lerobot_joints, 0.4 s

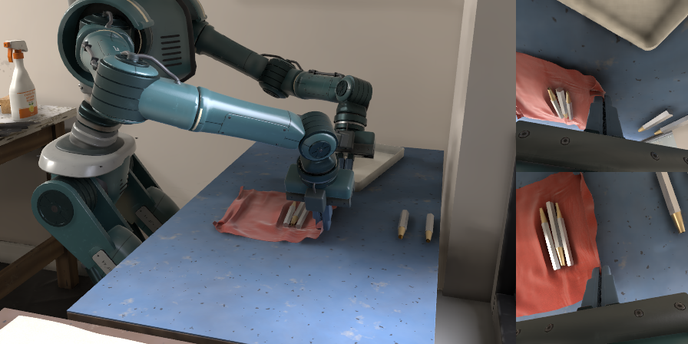R joints 79 66 -96 91 -70 60 -64, 473 -304 34, 8 45 -89, 99 -17 0, 2. L joints 64 -1 -67 61 76 -75 -45, 503 -126 36, -7 -47 -88, 99 -14 0, 2. Torso joints 318. Base. Camera 502 -1341 475, -13 94 -32, 99 15 1
{"right_j1.pos": 79.3, "right_j2.pos": 66.4, "right_j3.pos": -96.4, "right_j4.pos": 91.5, "right_j5.pos": -69.6, "right_j6.pos": 59.8, "right_j7.pos": -64.3, "right_grip.pos": 2, "left_j1.pos": 63.5, "left_j2.pos": -0.7, "left_j3.pos": -67.0, "left_j4.pos": 61.2, "left_j5.pos": 75.6, "left_j6.pos": -75.0, "left_j7.pos": -45.1, "left_grip.pos": 2, "t1.pos": 317.8, "forward.pos": 0.0, "left.pos": 0.0, "turn_left.pos": 0.0}

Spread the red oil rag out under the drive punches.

{"right_j1.pos": 77.9, "right_j2.pos": 65.0, "right_j3.pos": -96.3, "right_j4.pos": 88.8, "right_j5.pos": -68.8, "right_j6.pos": 59.0, "right_j7.pos": -66.3, "right_grip.pos": 0, "left_j1.pos": 62.9, "left_j2.pos": -1.7, "left_j3.pos": -66.8, "left_j4.pos": 57.3, "left_j5.pos": 75.7, "left_j6.pos": -73.4, "left_j7.pos": -48.3, "left_grip.pos": 0, "t1.pos": 317.8, "forward.pos": -0.2, "left.pos": 0.0, "turn_left.pos": 0.0}
